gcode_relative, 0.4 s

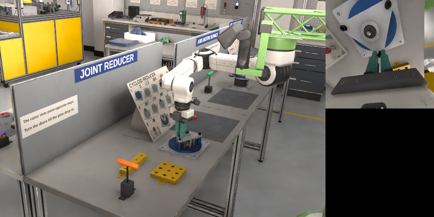R 671 140 940, 0 0 -100, -93 36 0, 12. Base. Camera 364 1418 1570, 27 -89 -36, -95 -31 4

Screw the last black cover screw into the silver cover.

G91 G1 X-0.5 Y-0.1 Z-8.2 A0.0 B0.0 C0.0 S0.4
